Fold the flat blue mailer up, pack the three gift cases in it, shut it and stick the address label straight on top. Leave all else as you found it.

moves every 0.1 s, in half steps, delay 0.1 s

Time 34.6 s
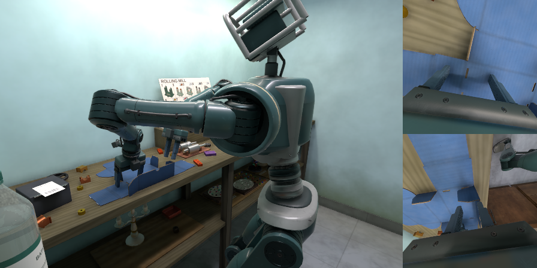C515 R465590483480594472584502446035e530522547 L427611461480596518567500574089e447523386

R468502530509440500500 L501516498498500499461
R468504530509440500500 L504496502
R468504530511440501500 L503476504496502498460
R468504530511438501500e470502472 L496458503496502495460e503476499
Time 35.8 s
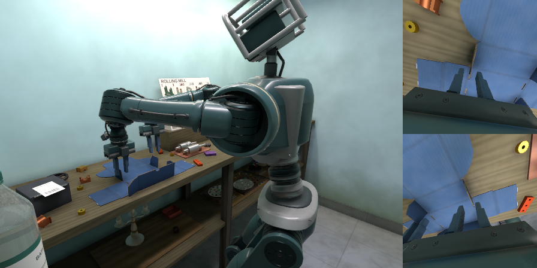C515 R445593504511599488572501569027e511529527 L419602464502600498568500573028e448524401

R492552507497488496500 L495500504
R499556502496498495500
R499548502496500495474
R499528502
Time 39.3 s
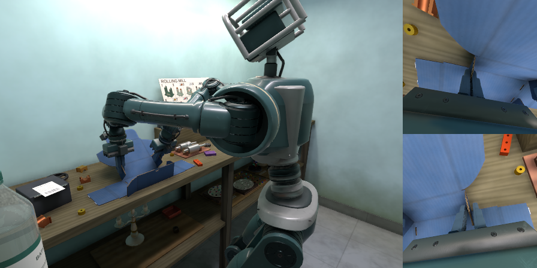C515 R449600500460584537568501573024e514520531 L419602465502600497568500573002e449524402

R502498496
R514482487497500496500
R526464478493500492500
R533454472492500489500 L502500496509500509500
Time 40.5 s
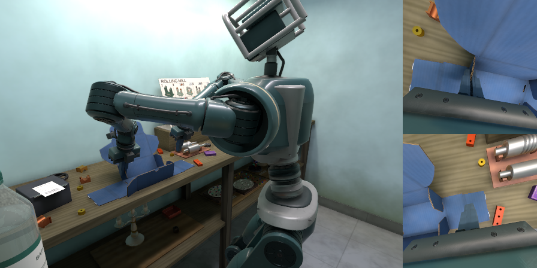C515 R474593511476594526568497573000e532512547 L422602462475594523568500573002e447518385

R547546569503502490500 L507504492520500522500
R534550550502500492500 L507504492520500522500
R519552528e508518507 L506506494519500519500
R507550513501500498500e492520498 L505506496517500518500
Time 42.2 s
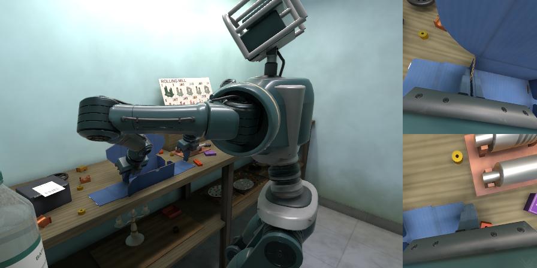C515 R481611523483595527568491573000e538522552 L424604460453577543568500573002e447525371

R494486494486500513500
R495480493482498517500
R493476492480498521500
R490470490477500522500
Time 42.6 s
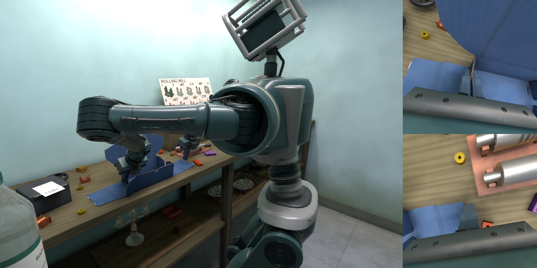C515 R480608522474595517568506573000e547522557 L423604459452577543567500574002e447525371

R485468485476500523500 L507500504500504500500
R480470478477500522500 L506500506
R476472473478500520510
R471476469478498520509
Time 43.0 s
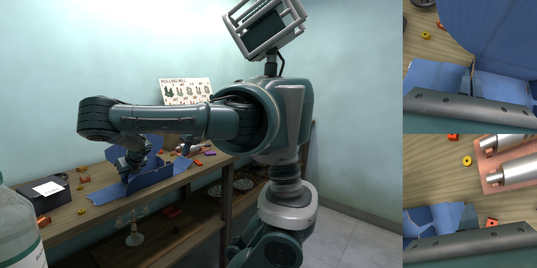C515 R478603520461592504566525571000e554523559 L423604459452577542567501574002e447525371

R471482466481498519522
R473482470490502515500
R476480473500504513523
R475472471504506514500e472496489
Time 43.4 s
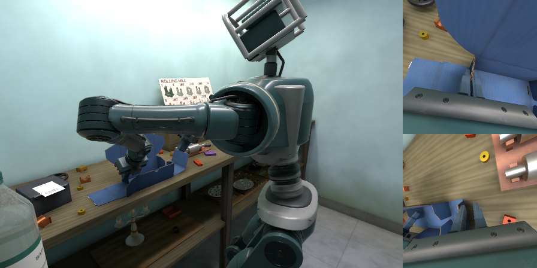C515 R471598513449586494562542566026e555525560 L424604460453577543568501573002e447525371

R471468469505506512520e467490489 Le500494500
R466470466507506513500e458498484
R463478459506506514516e451504481
R460492456503508515500
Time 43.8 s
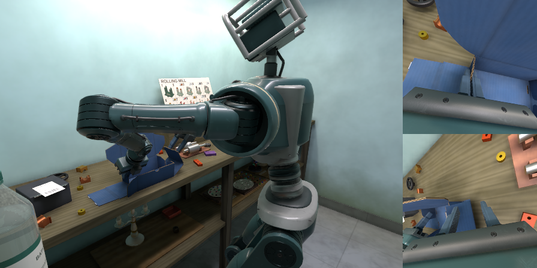C515 R465592506441580500561545566055e546524556 L424604460453577543568500573002e447524372

R458500455503508515500 L500500500502500501500
R461510459504506514500 L500502500503500504500
R465512460503504511500 L501502498504500505500
R468512462506504506500 L501500498504500505500
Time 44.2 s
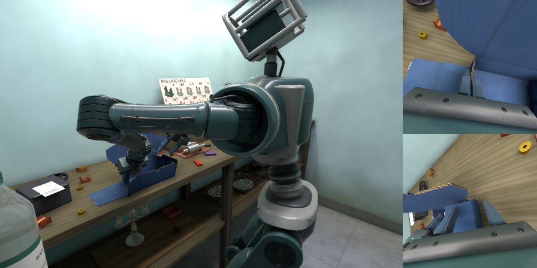C515 R457591498433574505559549564061e537528552 L424604460453576544568500573002e447525371

R471514466512504499494 L500500500504500505500
R481522481522502485500 L500502500504500505500
R493526492530500473500 L500502500506500506500
R497516496522500480500
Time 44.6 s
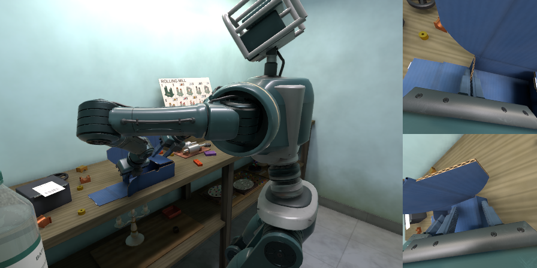C515 R451595491437576516563538568055e522529540 L425604460450573546568500573002e448527369

hold
hold
L500500500
hold
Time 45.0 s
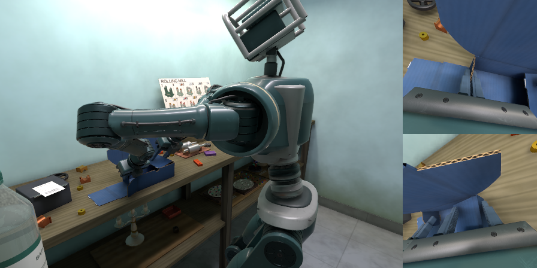C515 R451597490442578521565530570055e520528539 L425605460449572547568500573002e448528369

hold
R503516504512500491500
R503528506522500480485e468490462
R505528507523500478500
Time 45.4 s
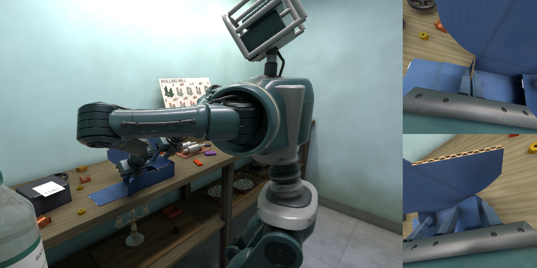C515 R451600491447580528567519572052e517527535 L425605460449572547568500573002e448528369

R509524509519500481477
R510522510514500487500
R509516509509500491483
R509512509506500494500
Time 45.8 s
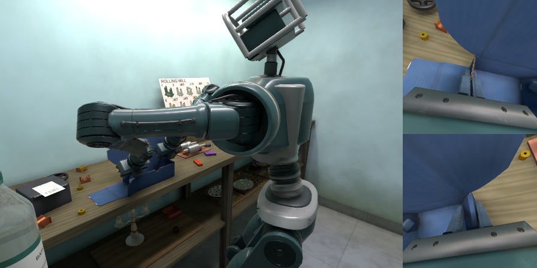C515 R453604493455582536568505573026e514527531 L425605460449572547568500573002e448528369

R507508508505500496490
R507510508505500496491
R506512506502500496492
R503510504500500496494
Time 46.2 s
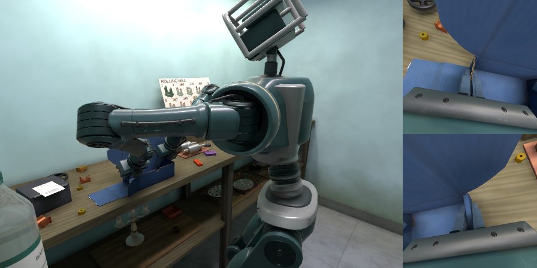C515 R454604494457581539568501573010e513527530 L425605459449572547568500573002e448528369

R502510501499500497495
R502510501498500499495
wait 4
L499500502500500500518
hold
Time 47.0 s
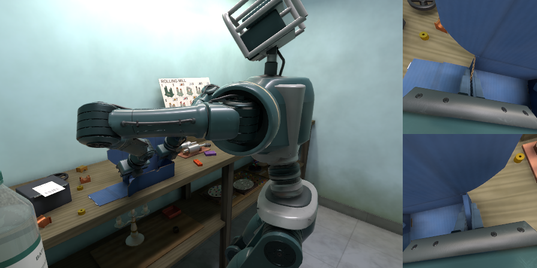C515 R454604494458582539568500573009e513527530 L425605459449572547568500573002e448528369

hold
hold
hold
hold
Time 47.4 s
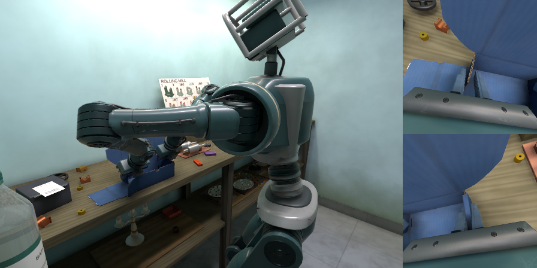C515 R454604494457582539568500573009e513527530 L425604460449572547568500573020e448528369

L502488496497500496530
L507464490491500491500
L510446485487500486500
L512440482485502485500e510432494
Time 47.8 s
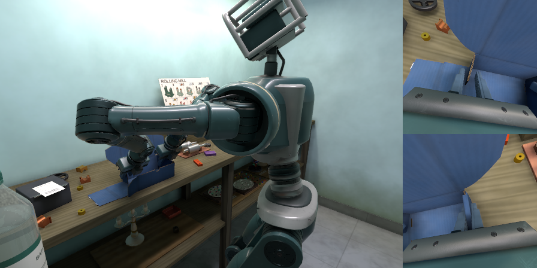C515 R454604494457582539568500573009e513527530 L426599458452576544568500573033e448520368

L517452477485516490500e514448478
L519476474485534494500e515478460
L521494470486546497500e514500453
L521500470487552500500e514506453
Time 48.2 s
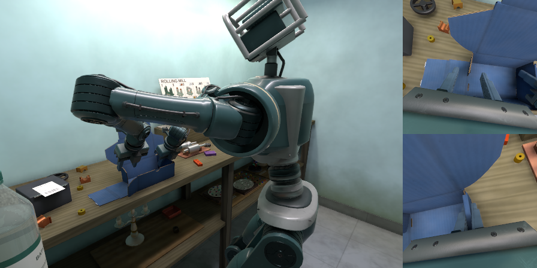C515 R454604494457582539568500573009e513527530 L430591453465584542580503560050e451514360

L522502468487554500500e515504460
L522502468485554499500e514506462
L522502468484552500500e512512465
L522502467486552501500
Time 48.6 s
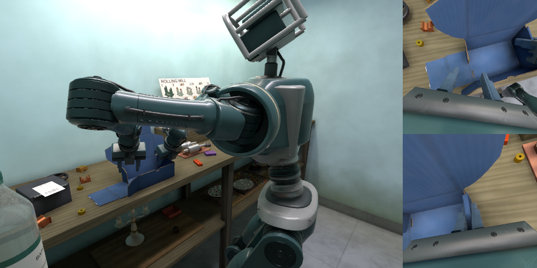C515 R454604494457582539568500573009e513527530 L434591447481588544596506529050e454515354

L522502467487554500500
L521502466487554500500
L521502466485554499500
L522502467485552499500
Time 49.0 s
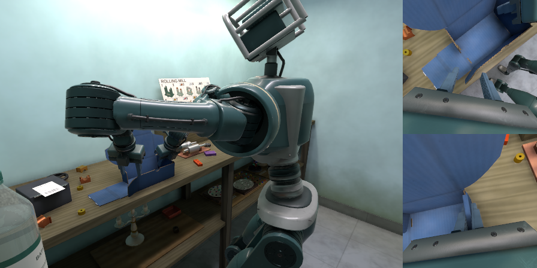C515 R454604494457582539568500573009e513527530 L440591438500592538598507484050e456517348

L522502464487552500500
L520502463487552500500e502496496
L518512467487550500500e498496504
L513530471488544501500e494504511
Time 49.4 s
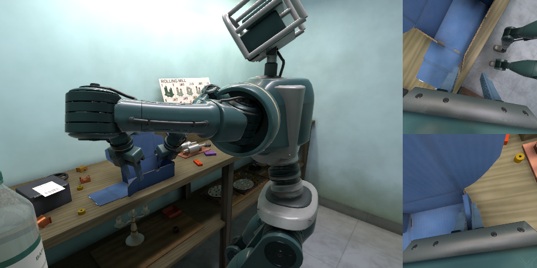C515 R454604494457582539568500573009e513527530 L444591431512595528587503451050e456517347

L506554480491530500500e490516515
L498576492496514500500e486522522
L486572509e484526525
L472544523e482516538
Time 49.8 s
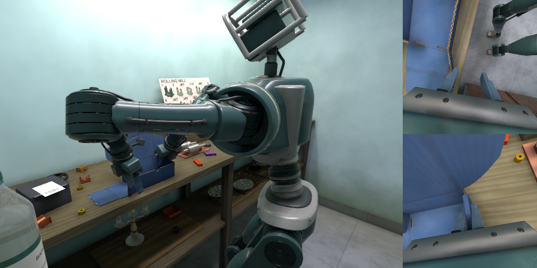C515 R454604494457582539568500573009e513527530 L446604427518597518573499432050e453521352

L465518536e482508542
L470518543e481508549
L482520550
L496518554
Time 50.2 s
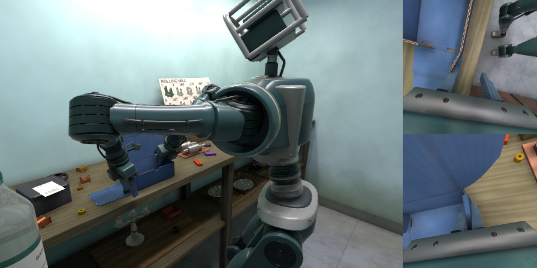C515 R454604494458582539568500573009e513527530 L438606435516596521573502432050e450523361

L506506556
L517500548
L525498538
L530500525
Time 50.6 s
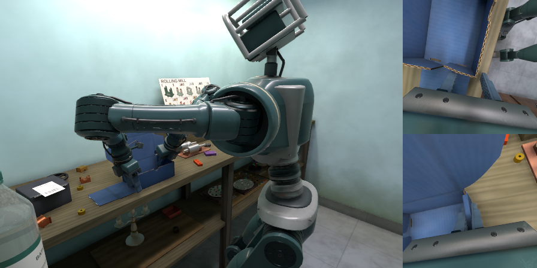C515 R454604494458582539568500573009e513527530 L440608444517597519573500432050e448523369

L524500515500500500460
L510500510500500500460
L499500506500500500460
L494500506501500498463e500494504
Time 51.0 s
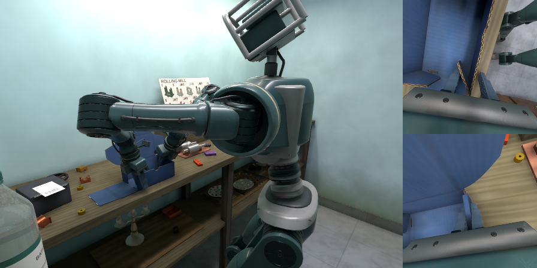C515 R454604494457582539568500573009e513527530 L445608448517597518573500432037e447523372

L495502504
L498502504500500500500
hold
L498500504
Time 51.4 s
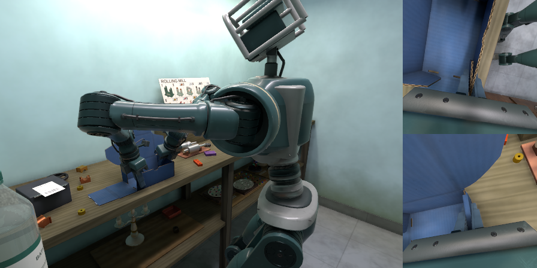C515 R454604494458582540569500573009e513527530 L444608449518597518573500432006e447522373

hold
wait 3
L493498505503500499539
L486498509504500497500
L485496508505500496500
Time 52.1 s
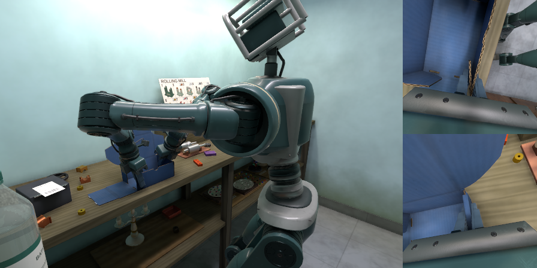C515 R454604494458582540569500573009e513527530 L443608450518596520573500432019e447523373

L486494506505500496500
R500510500 L487488502505500496500
L491476500504500497500
L491456495504500497500
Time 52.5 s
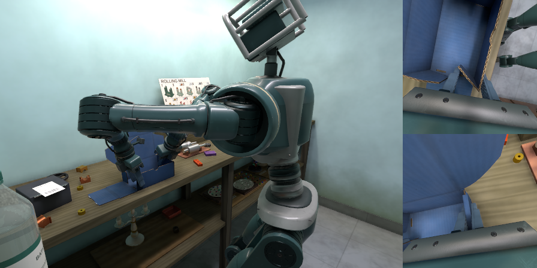C515 R454604494458582540569500573009e513527530 L441605450521595522573500432045e447524372

L490440493505498496485
L488440496505486496500e508476473
L486452501505470496500e508474477
L483472507504456497500e507478483
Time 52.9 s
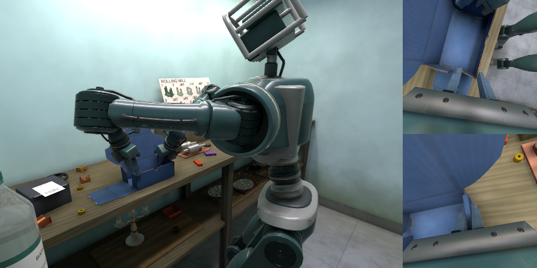C515 R454604494458582540569500572009e513527530 L438592449521594529581500441030e449519366

L483490511500446500500e505482491
L483500514498442499500e503484499
L484500512500444500500e503480504
L484500512500444500500
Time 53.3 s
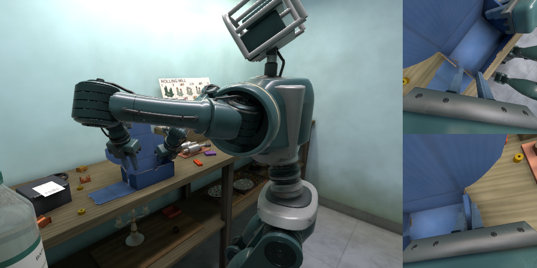C515 R454604494458582540569500573009e513527530 L435591452508594534598500478030e450515365

L484500512500442500500
L484500512500442500500
L484500509500442500500
L486500509501442498500e499490520
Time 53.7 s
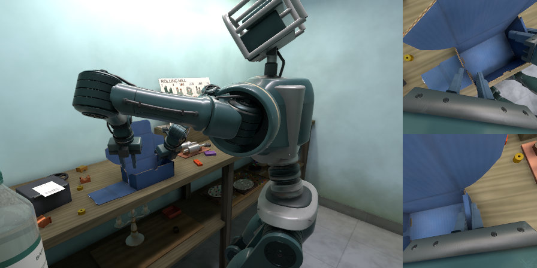C515 R454604494458582540569500573009e513527530 L432591454492594534598500522030e450510368

L485498510501442498500e498494521
L485500508500442500500
L485502508500444500494
L485512510500452500500
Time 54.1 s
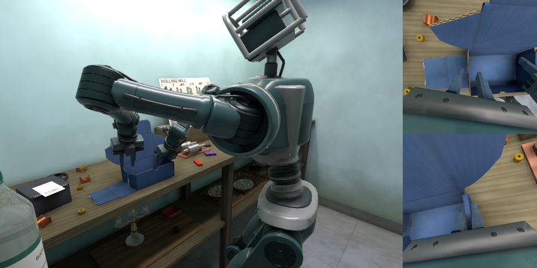C515 R454604494458582540569500573009e513527530 L428591456479594527580500560026e450508374

L483524514500464500500
L483536514501480498500
L483544514
L486546513500498500500e491542518
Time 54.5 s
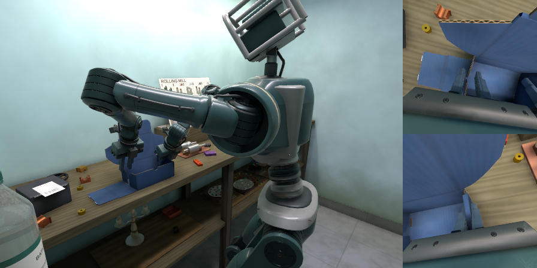C515 R454604494458582540569500573009e513527530 L425598459475594524568500573024e448512380

L488542514500500500476
L492526507
hold
hold
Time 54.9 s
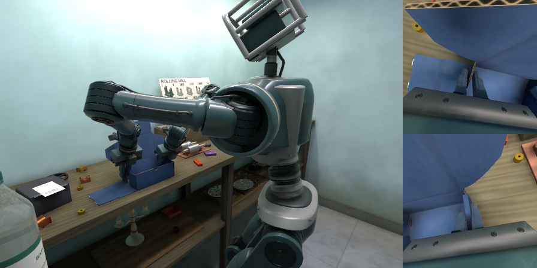C515 R454604494458582540569500573009e513527530 L423603461475594523568500573009e447517382

hold
hold
R500510500498498499506
hold
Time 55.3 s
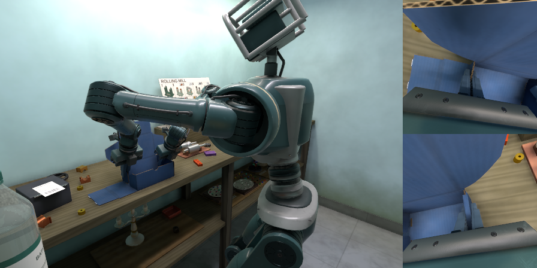C515 R454604494458582539568500573009e513527530 L424603461475594523568500573002e447517382

hold
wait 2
L496502498504498505500
L499502497508498511500
L500504496511500513500
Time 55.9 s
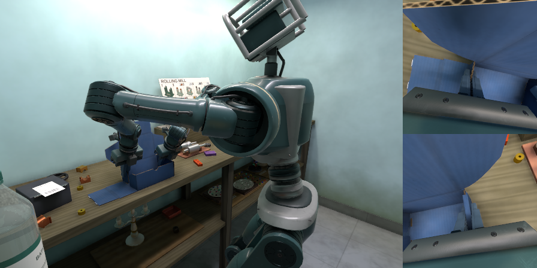C515 R454604494458582539568500573009e513527530 L424604461474593524568500573002e447517382

L500504496511500513500
L500504496511500513500
L500504496510500510500
L499502497506500506500
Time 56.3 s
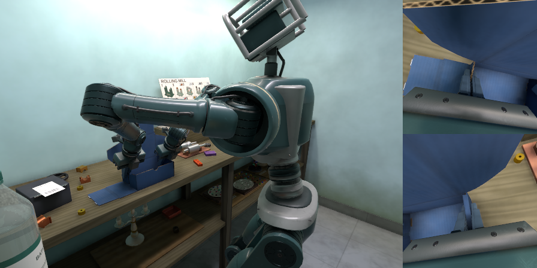C515 R454604494458582539568500573009e513527530 L424604460465588532568500573002e447519377

hold
hold
R502522501
R502532501
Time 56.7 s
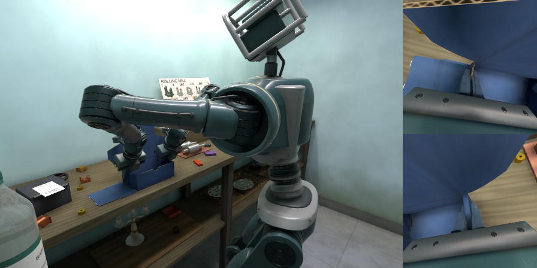C515 R454605494458582539568500573010e513528530 L425604459464587534568500573002e447519376

R502538501
R502538501498500499509
R502530501
R501522503
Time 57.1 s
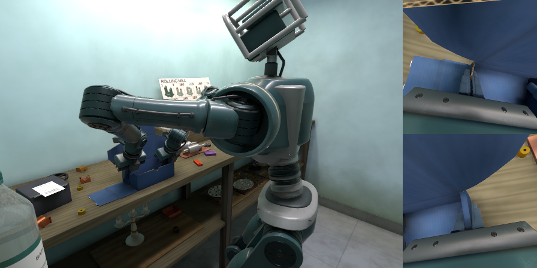C515 R454608494459583538568500573010e513530530 L425604459463587534568500573002e447519376

R501524503
R500526504
R500528504
R500528504504500505510
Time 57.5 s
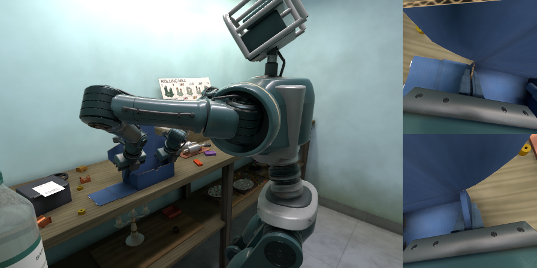C515 R454609494459583537568501573010e513530530 L425604459463587534568500573002e447519376

hold
R500528504
hold
R501526507507500504480
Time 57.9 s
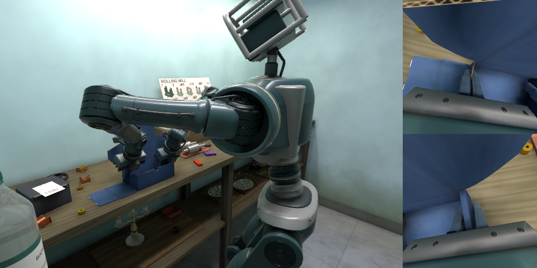C515 R454609493459584536568501573020e513530530 L425604459463587534568500573002e447519376

R501516507
R502504508 L498500504
R507502513 L506500510
R514502521 L516500517
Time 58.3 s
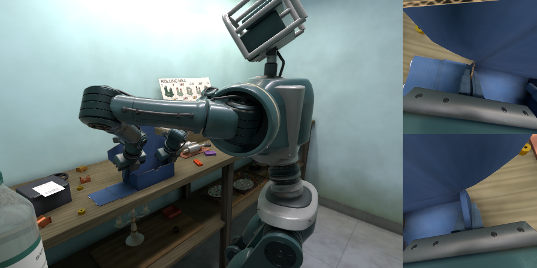C515 R455609494460583538568500573009e514530531 L425604460463586534568500573002e447520376

R520504527 L520502522e498498524
R519504524 L519504519500500500522
R511504517 L512504511
hold
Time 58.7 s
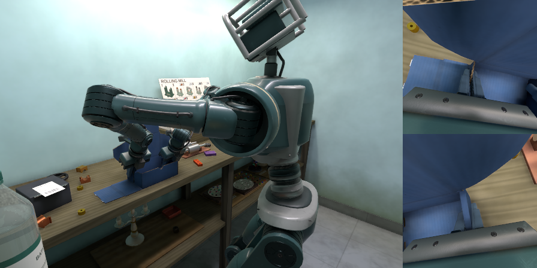C515 R458609498459583538568500573009e516529534 L429604464463586534568500573009e447519380

R500506504
hold
hold
L500496500
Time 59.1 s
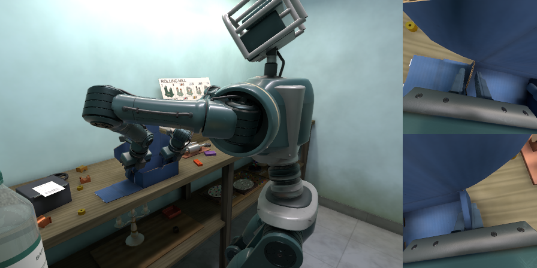C515 R459609498459583538568500573009e516529534 L429604464463586534568500573024e447520380

L501476498496500498500
L504454497496500495500
L503442495497500494500
L499442486495500493476e509458482
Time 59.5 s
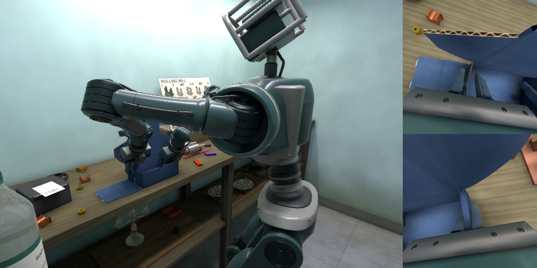C515 R459609498459583538568500573009e516529534 L430596463465588533568500573024e448514378

L481458465491498491500
L461478442490498490500
L445500429489500492500
L436516429489500494500
